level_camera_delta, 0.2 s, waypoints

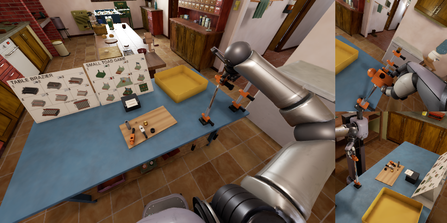R 270 303 462, -14 94 31, 91 0 41, 11, tips 13 22 104, 13 54 105, 5 38 53, -8 36 47. Base. Head -15 49. Camera 658, 0 75 66, 100 0 0

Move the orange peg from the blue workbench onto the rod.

R500504499500501500489t501511497i502490497m500500500r500500500 B500500500
